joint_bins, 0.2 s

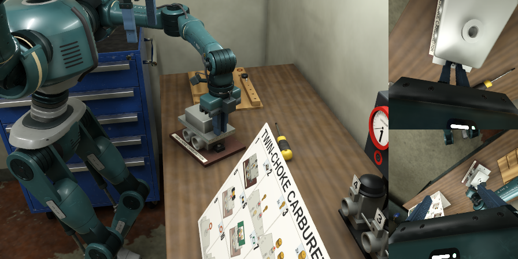R joints 148 31 -116 92 -42 98 -127, 389 -147 411, 0 0 -100, 0 100 0, 110. L joints 89 -5 -97 50 -86 87 -161, 539 -38 89, -3 4 -100, 59 81 2, 13. Torso joints 418. Base. Camera 738 -925 674, -25 80 -54, 96 26 -5

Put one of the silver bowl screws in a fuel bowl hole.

128 128 128 128 128 128 128 255 128 128 127 128 129 127 204 30 128 128 128 128
